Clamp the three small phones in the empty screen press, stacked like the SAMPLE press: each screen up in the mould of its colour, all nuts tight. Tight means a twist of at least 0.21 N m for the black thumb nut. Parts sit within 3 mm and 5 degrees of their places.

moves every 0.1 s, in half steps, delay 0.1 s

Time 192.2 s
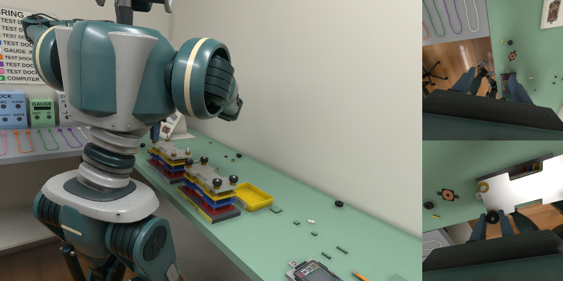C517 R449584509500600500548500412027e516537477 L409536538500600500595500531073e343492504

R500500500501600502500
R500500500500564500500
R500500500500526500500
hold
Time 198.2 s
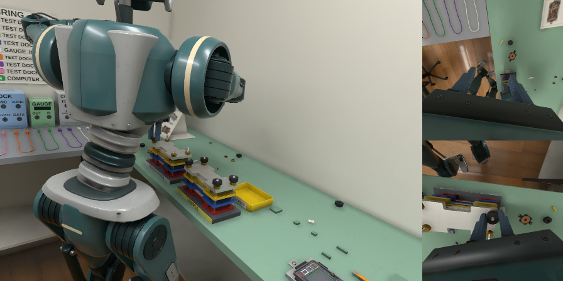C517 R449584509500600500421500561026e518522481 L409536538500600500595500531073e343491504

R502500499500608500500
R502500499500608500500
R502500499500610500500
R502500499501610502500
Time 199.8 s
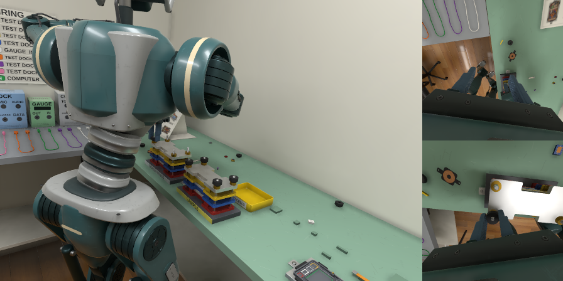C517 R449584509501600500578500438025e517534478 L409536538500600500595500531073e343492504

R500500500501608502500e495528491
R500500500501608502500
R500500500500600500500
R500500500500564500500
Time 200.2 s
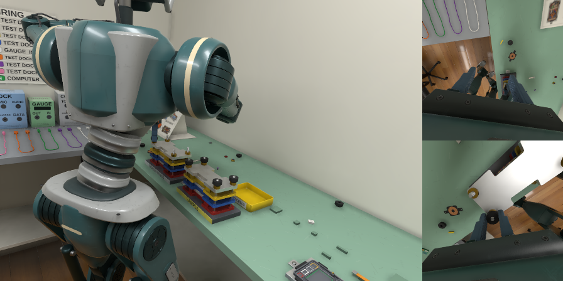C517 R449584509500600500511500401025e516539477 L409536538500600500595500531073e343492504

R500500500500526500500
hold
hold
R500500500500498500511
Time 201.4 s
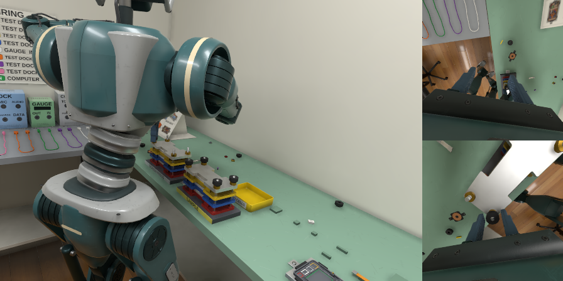C517 R449584509500600500523500403036e517537477 L409536538500600500595500531073e343492504

R500500500500392500500
R500500500500392500500
R500500500500392500500
R500500500500390500500
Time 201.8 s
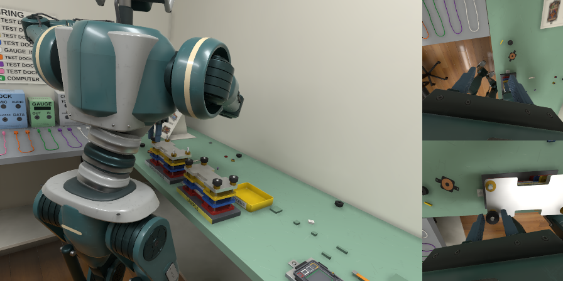C517 R449584509500600500580500440036e517534478 L409536538500600500595500531073e343492504

R500500500500392500500
R500500500500392500500
R500500500500390500500
R500500500500398500500
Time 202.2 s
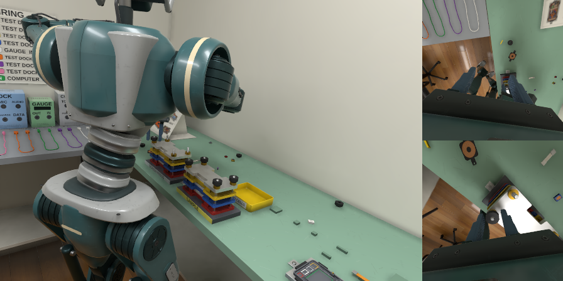C517 R449584509500600500599500515036e518530479 L409536538500600500595500531073e343492504

R500500500500434500500
R500500500500476500500
hold
hold
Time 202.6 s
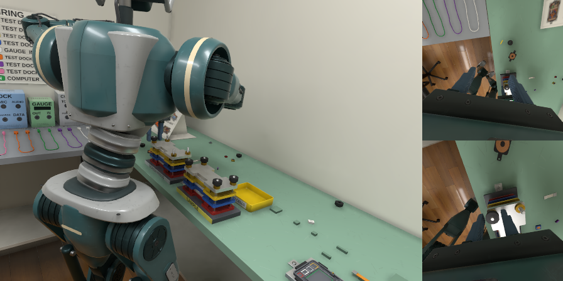C517 R449584509500600500580500560036e518527480 L409536538500600500595500531073e343492504

R500500500500500500464
hold
hold
hold
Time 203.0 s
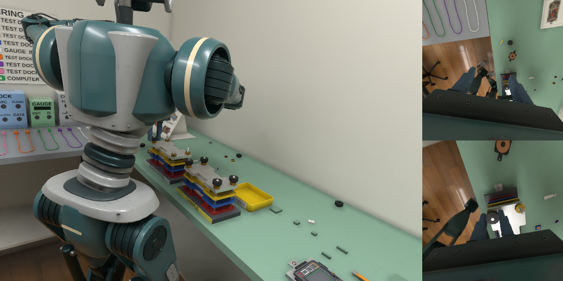C517 R449584509500600500580500560025e518527480 L409536538500600500595500531073e343492504

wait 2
R500500500500524500500
R500500500500566500500e501516496
R500500500500594500500
R500500500500606500500
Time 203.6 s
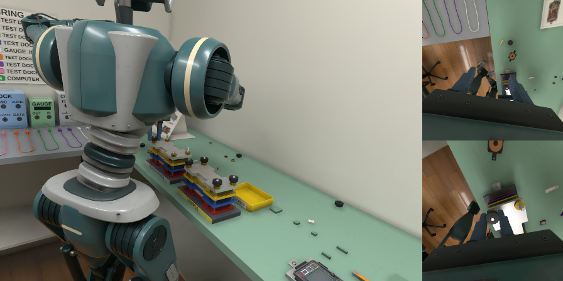C517 R449584509500600500591500542025e518529480 L409536538500600500595500531073e343492504

R500500500500606500500
R500500500500606500500
R500500500500606500500
R500500500501608502500
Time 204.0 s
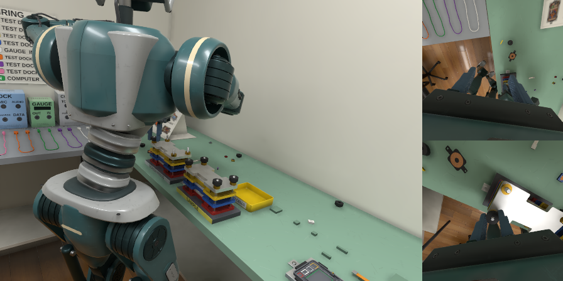C517 R449584509500600500591500459025e517533479 L409536538500600500595500531073e343492504

R500500500501596502500
R500500500500574500500
R500500500500546500500
hold
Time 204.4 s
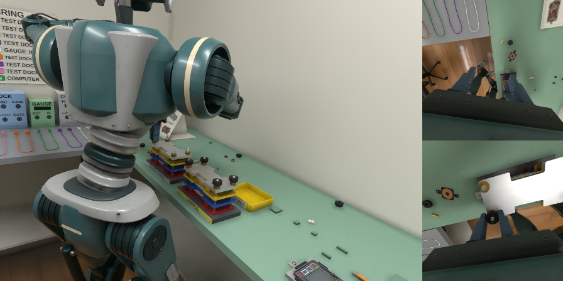C517 R449584509500600500555500416026e517536478 L409536538500600500595500531073e343492504

hold
R500500500500504500500
hold
hold
R500500500500502500515
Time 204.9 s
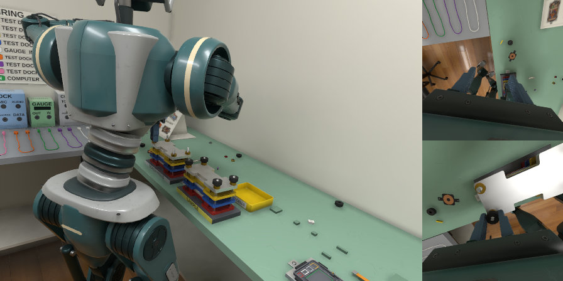C517 R449584509500600500547500412025e517536478 L409536538500600500595500531073e343492504

hold
hold
hold
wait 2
R502478499
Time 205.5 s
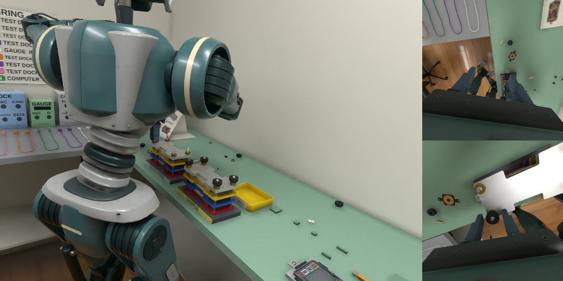C517 R449584509500600500547500412040e517536478 L409536538500600500595500531073e343492504

R508454497500502500500
R533438491500512500500
R564440483500524500504e565462493
R599470473500536500500
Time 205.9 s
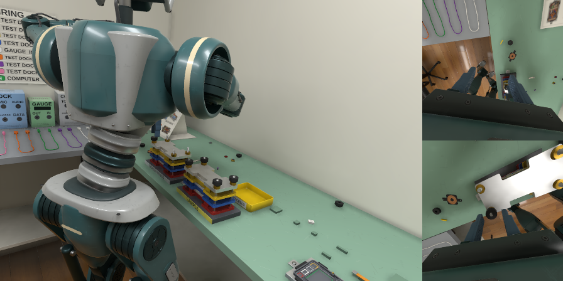C517 R452576508500600500544500410040e520533478 L409536538500600500595500531073e343492504

R619504466498544501500
R629522463498546501500
R633524464498548501500
R633526464498548501500
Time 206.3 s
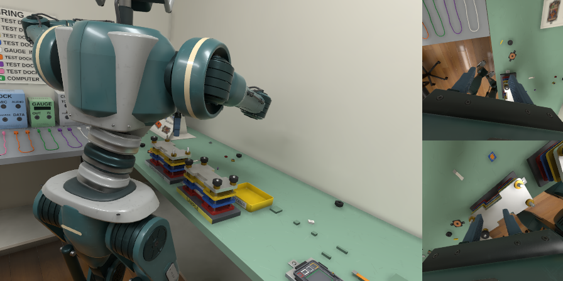C517 R475574502500600501516501401044e541532469 L409536538500600500595500531073e343492504

R633526464497550499500
R629526463499548498500
R629524463499548498500
R630524465500546500500
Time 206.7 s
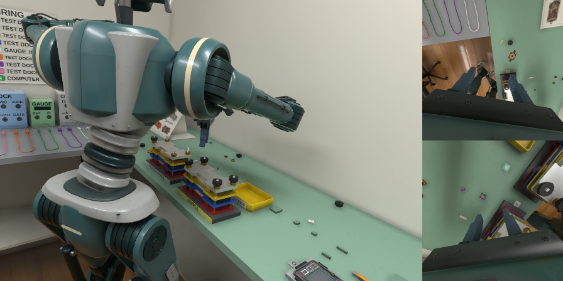C517 R503579494500600500480500402044e562534448 L409536538500600500595500531073e343492504

R631524464500548500500
R631524464498548501500
R630524465498548501500
R631524464499548498500e525468405
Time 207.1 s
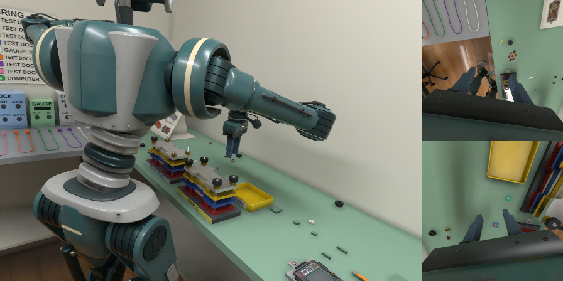C517 R530584486499600500448500415044e573532424 L409536538500600500595500531073e343492504

R631524464499548498500
R630524465500548500500
R628524466500546500500
R630522465500546500500
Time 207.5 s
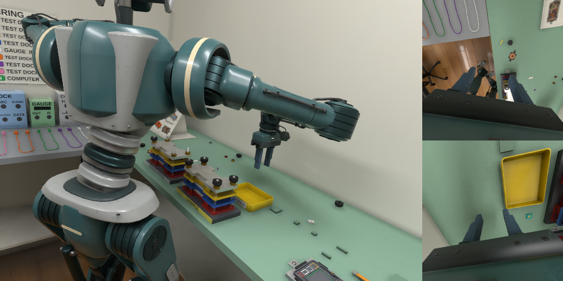C517 R558589478500600500421499438044e577526406 L409536538500600500595500531073e343492504

R631524464500548500500
R631524464499548498500
R631522464501548497500
R630524465501546497500
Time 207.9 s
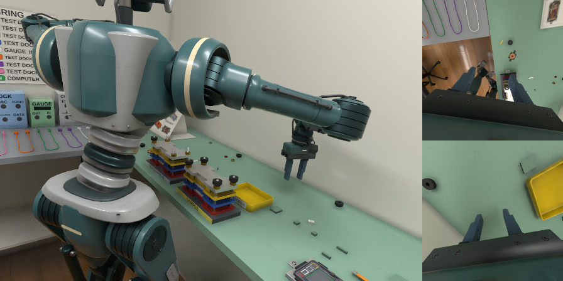C517 R585594470499600499405499469044e577523398 L409536538500600500595500531073e343492504

R628524466499546498500
R614522470500542500500
R599520473500536500500
R564520483499524498500
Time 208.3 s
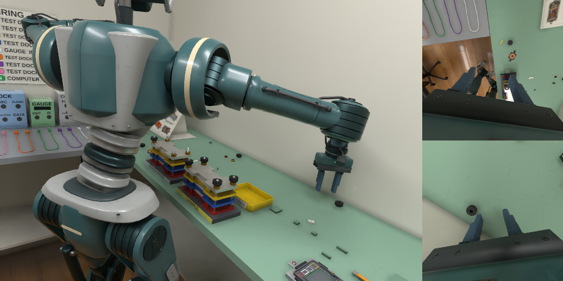C517 R612599462499600500400499502044e577525399 L409536538500600500595500531073e343492504

R531522492499512498500
R510516499
hold
hold
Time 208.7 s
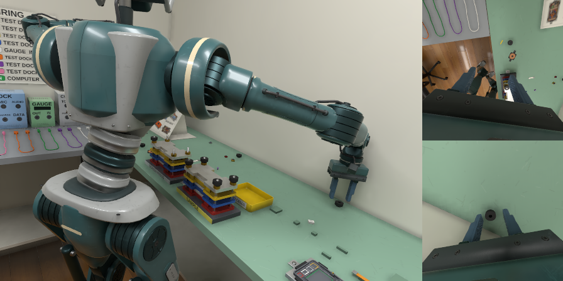C517 R621603459500600500401500514044e577527403 L409536538500600500595500531073e343492504

hold
hold
hold
hold
R507506508
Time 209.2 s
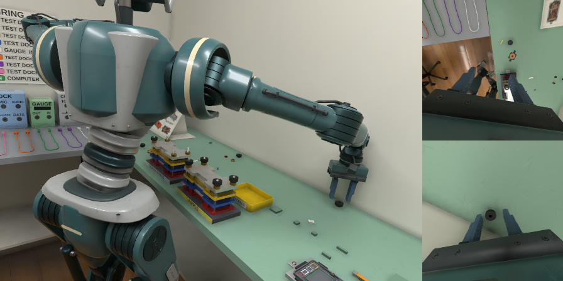C517 R621603460500600500401500514044e577527403 L409536538500600500595500531073e343492504

R513514515
R511522513
R506526504
R502526499
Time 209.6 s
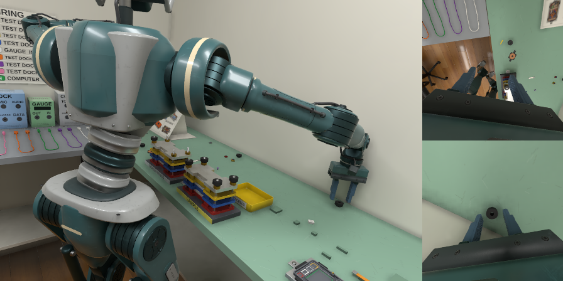C517 R623606462500600500401500514044e576530408 L409536538500600500595500531073e343492504

R500520500
R500512500
R500504500
hold
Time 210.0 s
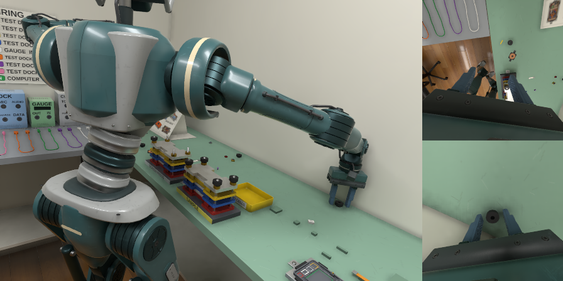C517 R623610462500600500401500514044e576532409 L409536538500600500595500531073e343492504

R500498500500498500460
R500498500500498500460
R500500500500500500460
R500500500500500500466
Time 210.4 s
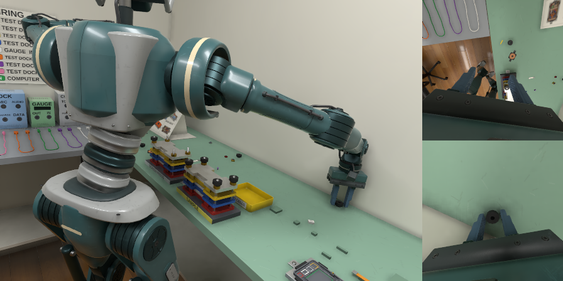C517 R623610462500600500401500513030e576532409 L409536538500600500595500531073e343492504

hold
hold
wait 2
R492482494
R481460487
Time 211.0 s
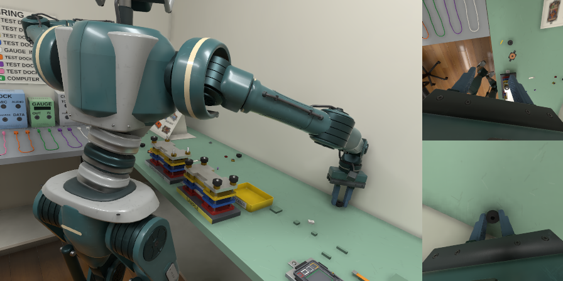C517 R623610462500600500401500513027e576532409 L409536538500600500595500531073e343492504

R469436489502488499500
R451426499500472500500
R420438512500444500500
R389460520499420503500
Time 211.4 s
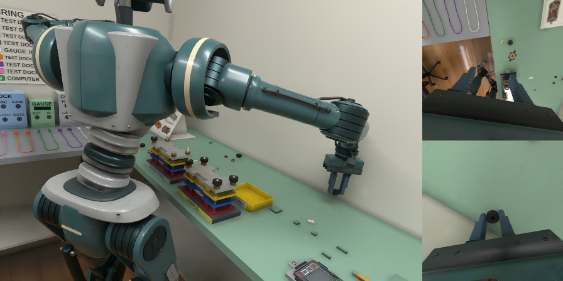C517 R612595461501600500400501491027e577523397 L409536538500600500595500531073e343492504

R372474522499410503500
R370476522500408500500
R372474522500406500500e501488497
R369474525499406503500
